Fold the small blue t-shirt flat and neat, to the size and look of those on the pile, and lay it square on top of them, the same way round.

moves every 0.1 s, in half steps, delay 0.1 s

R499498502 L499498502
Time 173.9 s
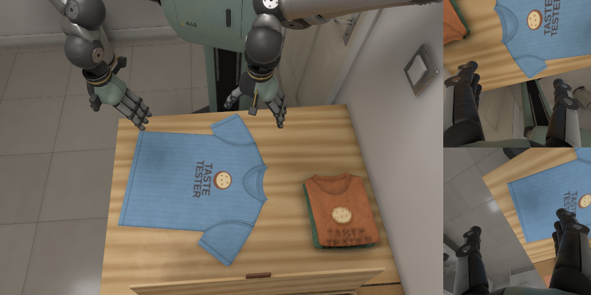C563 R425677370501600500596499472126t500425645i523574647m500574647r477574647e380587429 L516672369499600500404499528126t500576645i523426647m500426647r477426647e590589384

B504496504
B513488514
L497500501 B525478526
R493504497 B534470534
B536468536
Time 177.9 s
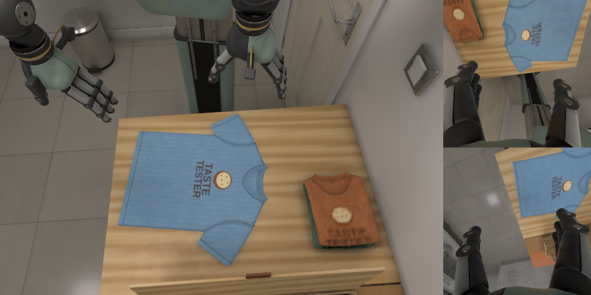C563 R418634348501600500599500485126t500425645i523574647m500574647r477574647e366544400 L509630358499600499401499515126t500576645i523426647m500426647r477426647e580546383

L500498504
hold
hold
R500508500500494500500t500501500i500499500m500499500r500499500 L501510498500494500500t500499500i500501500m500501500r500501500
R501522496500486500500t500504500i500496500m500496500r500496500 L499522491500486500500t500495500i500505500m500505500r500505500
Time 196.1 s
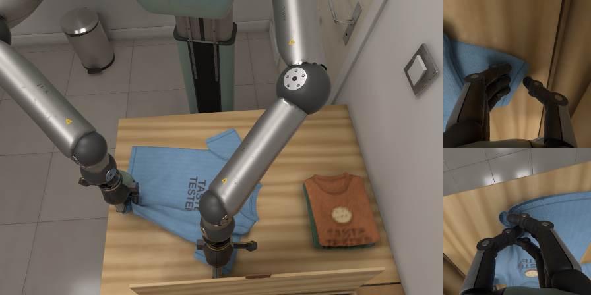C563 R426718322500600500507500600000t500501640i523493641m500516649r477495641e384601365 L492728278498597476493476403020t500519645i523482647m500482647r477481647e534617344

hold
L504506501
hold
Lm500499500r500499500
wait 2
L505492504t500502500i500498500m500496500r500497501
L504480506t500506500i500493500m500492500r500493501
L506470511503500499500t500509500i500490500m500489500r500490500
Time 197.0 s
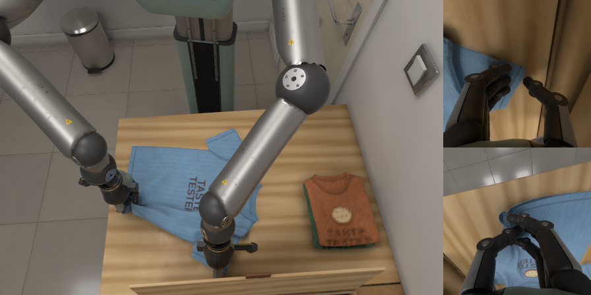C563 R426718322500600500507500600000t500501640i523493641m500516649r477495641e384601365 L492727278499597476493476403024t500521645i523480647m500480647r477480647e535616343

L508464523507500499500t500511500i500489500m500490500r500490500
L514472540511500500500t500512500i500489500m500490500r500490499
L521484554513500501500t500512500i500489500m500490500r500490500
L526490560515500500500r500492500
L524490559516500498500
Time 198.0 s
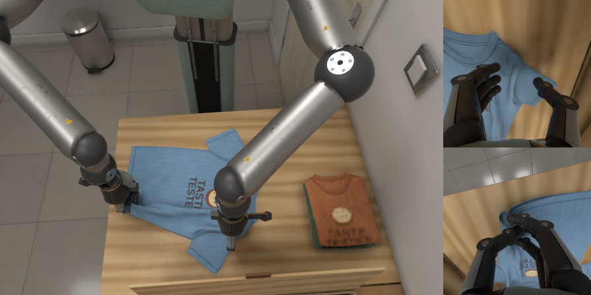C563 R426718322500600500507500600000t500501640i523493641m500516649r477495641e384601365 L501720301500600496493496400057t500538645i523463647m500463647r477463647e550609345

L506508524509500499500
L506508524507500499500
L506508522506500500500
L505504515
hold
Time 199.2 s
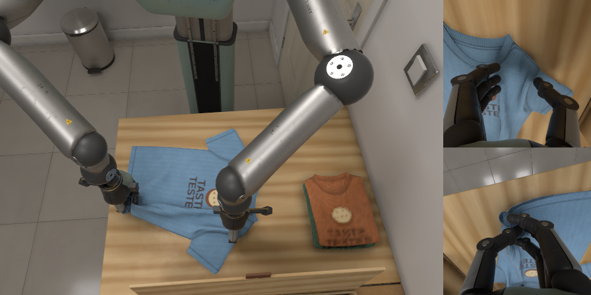C563 R426718322500600500507500600000t500501640i523493641m500516649r477495641e384601365 L502725307500600500493500400057t500538645i523463647m500463647r477463647e549611345

L491518501
L495512502
L499508504
L501506503
hold
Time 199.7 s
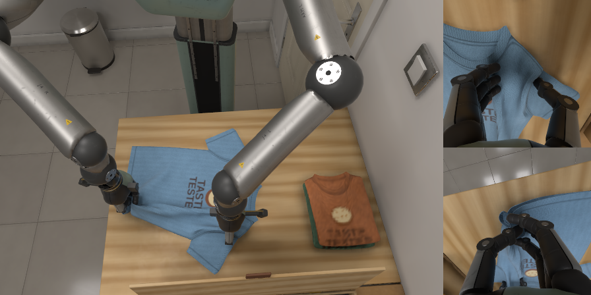C563 R426718322500600500507500600000t500501640i523493641m500516649r477495641e384601365 L500729306500600500493500400057t500538645i523463647m500463647r477463647e547614345

Lt500501500
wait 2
Lt500497500i500503500m500503500r500504500
Lt500495500i500505500m500505500r500505500
hold
Lt500495500i500505500m500505500r500505500
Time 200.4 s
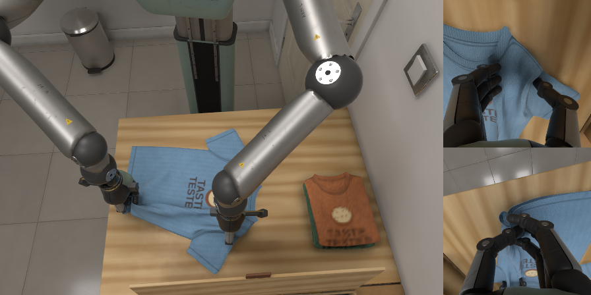C563 R426718322500600500507500600000t500501640i523493641m500516649r477495641e384601365 L500729306500600500493500400052t500536645i523466647m500466647r477466647e547614345

Lt500495500i500505500m500505500r500505500
Lt500495500i500505500m500505500r500505500
Lt500495500i500505500m500505500r500505500
Lt500495500i500505500m500505500r500505500
Lt500495500i500505500m500505500r500505500
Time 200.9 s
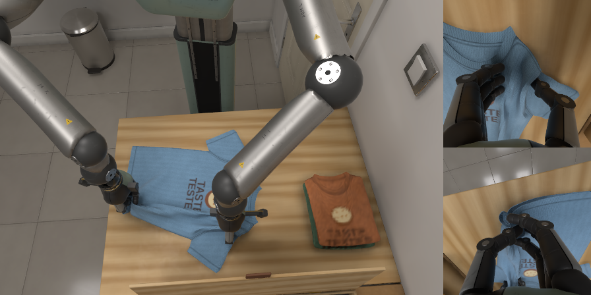C563 R426718322500600500507500600000t500501640i523493641m500516649r477494641e384601365 L500729306500600500493500400041t500531645i523472647m500472647r477471647e547614345

Lt500495500i500505500m500505500r500505500
Lt500495500i500505500m500505500r500505500
Lt500495500i500505500m500505500r500505500
Lt500495500i500505500m500505500r500505500
Rr500499500 Lt500495500i500505500m500505500r500505500
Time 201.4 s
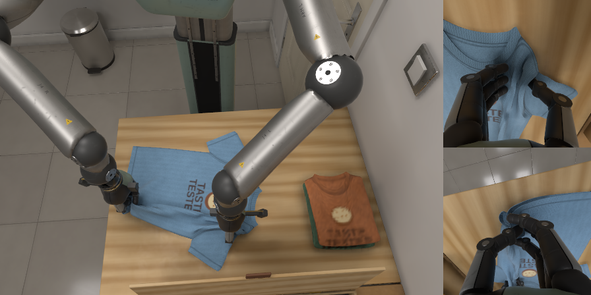C563 R426718322500600500507500600000t500501640i523493641m500516649r477494641e384601365 L500729306500600500493500400029t500525645i523478647m500478647r477478646e547614345

Lt500495500i500505500m500505500r500505500
Lt500495500i500505500m500505500r500505500
Lt500495500i500505500m500505500r500505500
Lt500495500i500505500m500505500r500505500
Lt500495500i500505500m500505500r500505500
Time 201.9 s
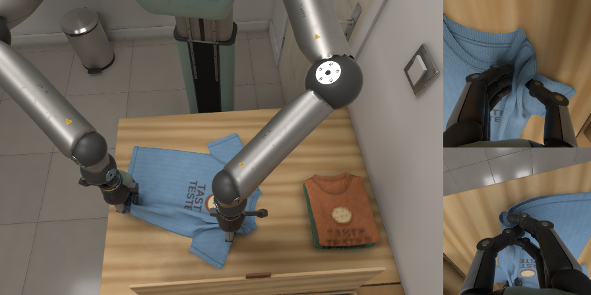C563 R426718322500600500507500600000t500501640i523493641m500516649r477494641e384601365 L500729306500600500493500400017t500519645i523485646m500485647r477484646e547614345

Lt500495500i500505500m500505500r500505500
Lt500495500i500505500m500505500r500505500
Lt500495500i500505500m500505500r500505500
Lt500495500i500505500m500505500r500505500
Lt500495500i500505500m500505500r500505500
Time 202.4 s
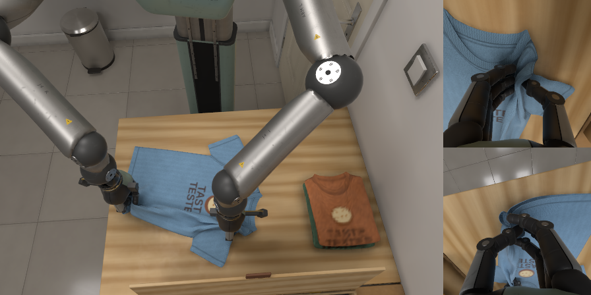C563 R426718322500600500507500600000t500501640i523493641m500516649r477494641e384601365 L500729306500600500493500400007t500514645i523491647m500490647r477490647e547614345

Lt500495500i500505500m500506500r500505500
Lt500500499i500506500m500507500r500506500
Lt500500499i500506499m500502499r500506499
Li500506499r500507499
Rm500475490 Lt500494498i500501499m500504498r500502499
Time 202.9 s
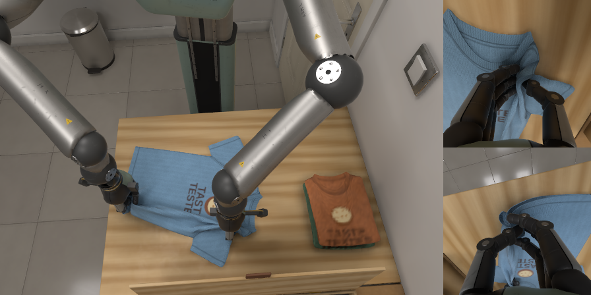C563 R426718322500600500507500600000t500501640i523493641m500516649r477494641e384601365 L500729306500600500493500400005t500515645i523497647m500493647r477496647e547614345

Lt500490497i500502498m500506498r500502498
Lt500489497i500502498m500507498r500502498
hold
hold
Rt500514492
hold
hold
Rt500514491i500499500r500498499
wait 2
L501506503
Rm500474489
Rr500499500
hold
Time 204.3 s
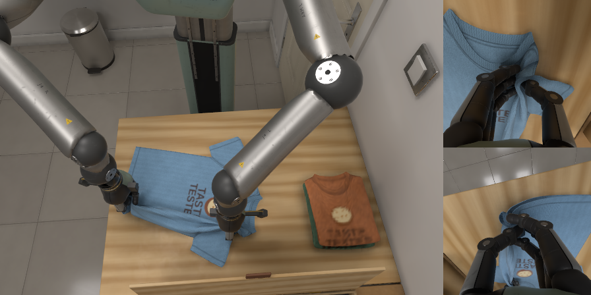C563 R426718322500600500507500600000t500502640i523492641m500516650r477493641e384601365 L500729306500600500493500400004t500513645i523497646m500492647r477496646e547614345

hold
hold
Rt500514491
Ri500499500
hold
L500508504
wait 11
R501496498 L503496503
R500492496 L505480504
R499486491 L506464500
R498478488498500499500 L508452501
R498468484 L509446499498500499500
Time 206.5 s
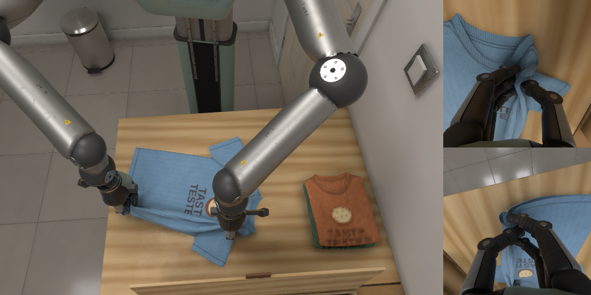C563 R426716320500600500507500600000t500502640i523492641m500516650r477493641e384599365 L501724306500600500493500400004t500513645i523497646m500492648r477496646e550610345

R497460480496500500500 L510442496496500500500t500491496
R498452473 L509438493496500500500
R499448471496500500500 L512434492496500500500
R499442471493500501500 L509432488494500500500
R496436473491502501500 L507430488494500500500
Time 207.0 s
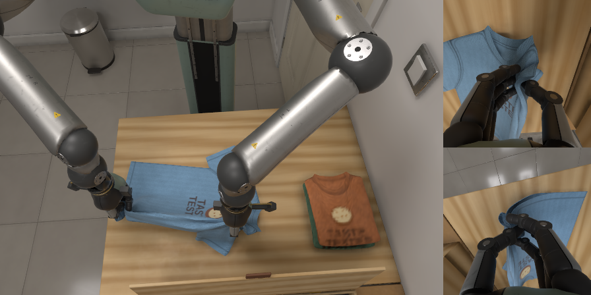C563 R426704312500600496506504600000t500502640i523492641m500516650r477493641e385592365 L504707303500600496493496400004t500513645i523497646m500492648r477496646e557600346

R495432474491502501500e502458505 L503430486491500501500
R496430477491500501500 L503430486491500501500
R497430480491500501500r500498499 L503432486491500501500
R497432480491500501500 L501432486491500501500e502462505
R497436481491500501500 L500436485492500499500
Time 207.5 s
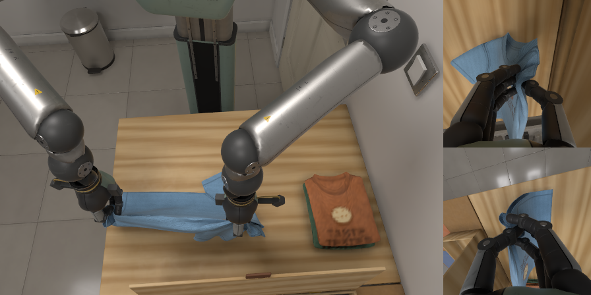C563 R425685305499599488507512599000t500502640i523492641m500516650r477493641e384580368 L505689299499599487493487401004t500513645i523497646m500492648r477496646e562589349

R495442485491500501500 L499440487494500500500
R496452490494500500500t500514491 L499452491494500500500
R499462493496500500500 L500464494
R499478497 L499478497
L500492500
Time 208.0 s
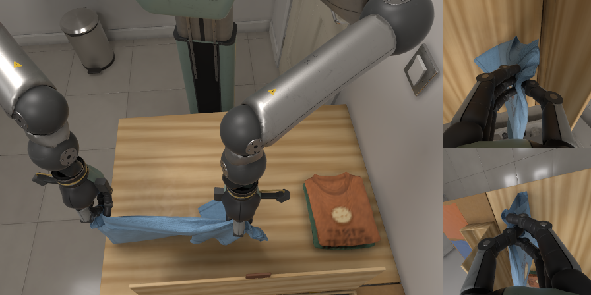C563 R425672301499598482506518598000t500502640i523491641m500516650r477493641e383574370 L504676295499598482493482402004t500513645i523497646m500492648r477496646e562584350

Rm500473489
hold
hold
hold
hold
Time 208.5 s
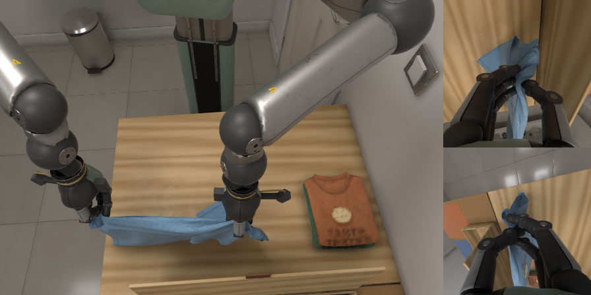C563 R425672301499598482506518598000t500502640i523491641m500516650r477493641e383574370 L504675295499598483493482402004t500513645i523497646m500492648r477496646e562584350

hold
hold
hold
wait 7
R499480493498500499500 L499480493496500500500
R500462485496500500500 L498462484
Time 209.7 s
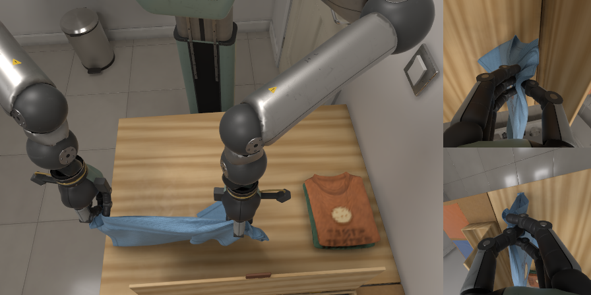C563 R425671300499598482506519598000t500502640i523491641m500516650r477493641e383574370 L504674294499598481493481402004t500513645i523497646m500492648r477496646e562583350

R498446478493500501500 L498446478493498501500e491468505
R498440473491500501500 L498440473491498501500e484456507
R497434471489500500500 L497434471489500500500e484458507
R497432471489500500500 L497432471489500500500e487466506
R496436473489502500500 L498436473489500500500
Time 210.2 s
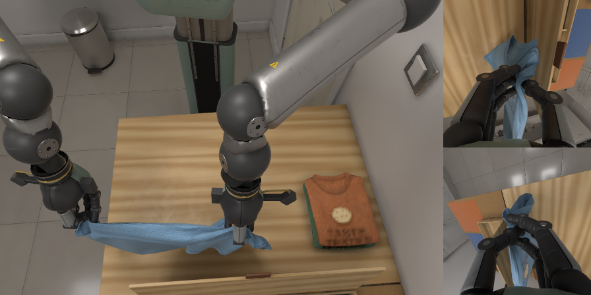C563 R424655292498596473506527596000t500502640i523491641m500516650r477493641e385567372 L504658286498596474493473404004t500513645i523497646m500492648r477496646e560573352

R496442477489500500500 L499440476489500500500
R497448480491500501500 L500448478491500501500
R498456484493500501500 L498454484493500501500
R497468490496500500500 L497466490496500500500
R498476495496500500500 L500476496496500500500
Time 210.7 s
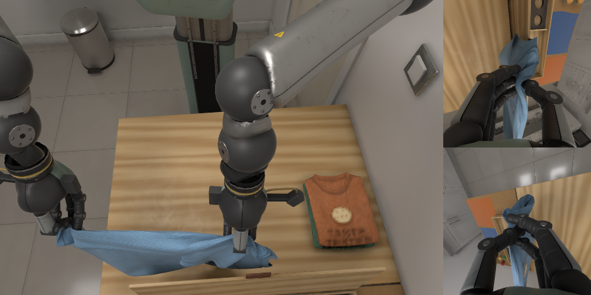C563 R424642286498594467506533594000t500502640i523491641m500516650r477493641e387562374 L503645280497594467494467406004t500513645i523497646m500492648r477496646e559568354

R498486499 L500488500
R499492502 L499492502
hold
hold
hold
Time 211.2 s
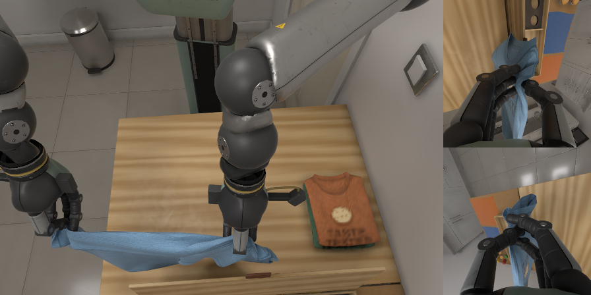C563 R424640285498594466506534594000t500502640i523491641m500516650r477493641e387561374 L503643280497594466494466406004t500513645i523497646m500492648r477496646e559567354

hold
hold
hold
hold
hold
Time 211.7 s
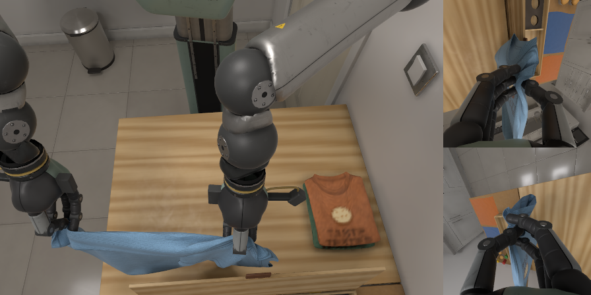C563 R424640285498594466506534594000t500502640i523491641m500516650r477493641e387561374 L503643280497594466494466406004t500513645i523497646m500492648r477496646e559567354

hold
hold
hold
hold
hold
hold
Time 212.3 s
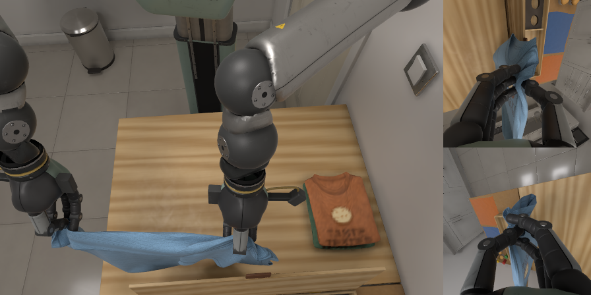C563 R424640285498594466506534594000t500502640i523491641m500516650r477493641e387561374 L503643280497594466494466406004t500513645i523497646m500492648r477496646e559567354

hold
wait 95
R499504508 L500504506498500499500
R499514513498500499500 L500512511
R500524522496500499500e486506503 L501522518498500499500
R500530528 L502530527496500500500
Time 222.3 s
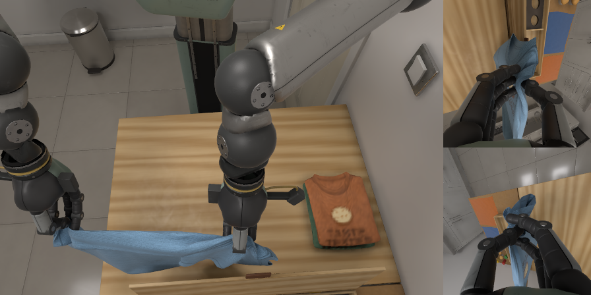C563 R424643287498594465506535593000t500502640i523491641m500516650r477493641e385562375 L503645281498594465493465407004t500513645i523497646m500492648r477496646e561568354

R500534539497500501500 L502534538
R503536546496500500500 L504534545497500501500
R502540555 L505538552497500501500e522512504
R501544561498500499500 L503542557
R502550565497500501500 L503546564497500501500
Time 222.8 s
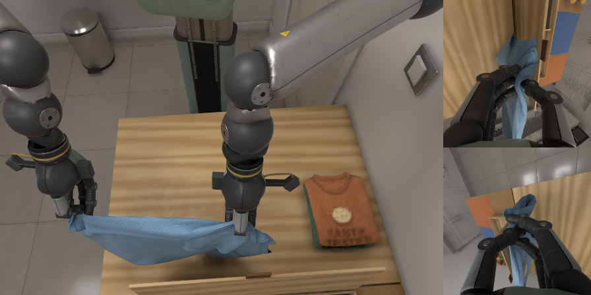C563 R425653298498593462506538592000t500502640i523491641m500516650r477493641e376564377 L504656292497593462493462408004t500513645i523497646m500492648r477496646e568572356

R503554568497500501500 L504550566496500500500
R504554571498500499500 L505552569
R505556573498500499500 L507554569498500499500
R503556572496500500500 L506556571498500499500
R503558572e491522496 L504556571497500501500e505522498
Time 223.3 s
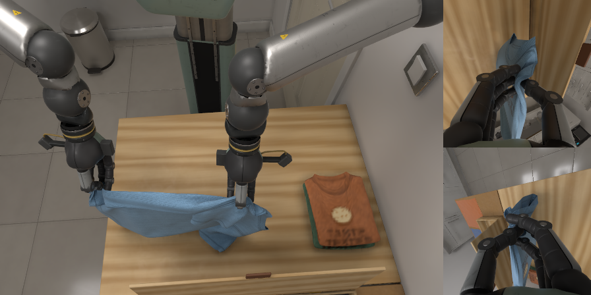C563 R426669317497591460506540591000t500502640i523491641m500516650r477493641e370570378 L506670309497591460493459409004t500513645i523497646m500492648r477496646e574579357

R504560571498500499500e499522493 L502556570497500501500
R503560568498500499500e500530489 L506558567
R503562568498500499500 L506562567498500499500
R504562566497500501500 L504560564496500500500
R504564566497500501500 L503562564
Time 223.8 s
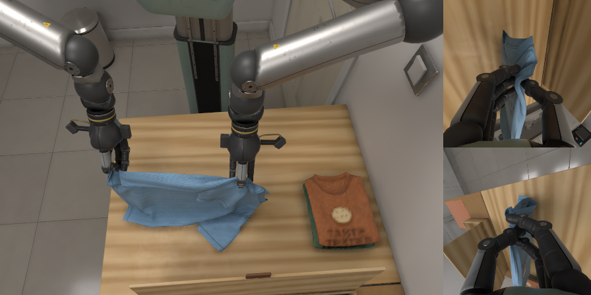C563 R427685335497590457506543590000t500502640i523491641m500516650r477493641e370578375 L507687327497590457494457410004t500513645i523497646m500492648r477496646e573588355

R504564566496500499500 L505562562497500501500
R504564566496500499500e500574485 L505560562
R504564566497500501500e504582484 L504560566498500499500e487572490
R504562564497500501500e504588489 L503560564496500499500
R505562562e501590496 L505560562496500500500
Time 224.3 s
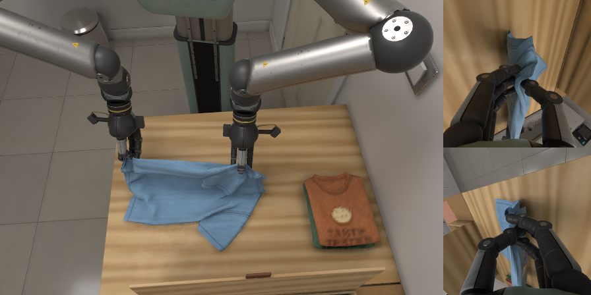C563 R428704352497589455506545589000t500503640i523491641m500516650r477493641e371598371 L508705344497589455494455411004t500513645i523497646m500492648r477496646e569604351

R503558562496500499500e501584503 L505556558
R503552557496500500500e500586506 L504550555497500501500
R504548553e505578509 L501544550497500501500e493568512
R503542546496500500500e510558506 L502540544496500500500e502570516
R503536540e514544503 L504534538e495556513
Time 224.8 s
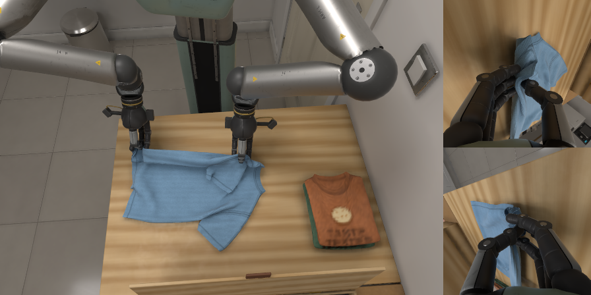C563 R429719367497588453506547588000t500503640i523491641m500516650r477493641e373619372 L509719358497588453494453412004t500513645i523497646m500492648r477496646e565622352

R503528536e513536505 L502526533497500501500e488538508
R501520529498500499500e511528504 L500518526497500501500e490528509
R500514522496500500500e511524500 L499514519496500499500e496526505
R500508511e506512500 L500506511498500499500e498514506
R502502505
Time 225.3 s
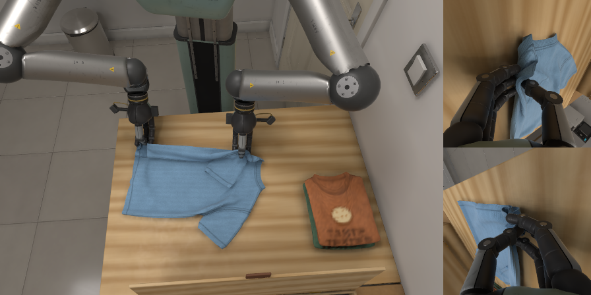C563 R430725374497586450505550586000t500503640i523491641m500516650r477493641e377627372 L509726365497587450494450414004t500513645i523497646m500492648r477496646e563630354

R501498503
hold
hold
hold
R501496503 Lm500507497
R499494502t500503497i500508503m500482492r500507502 Lt500497498i500496500m500501498r500496500
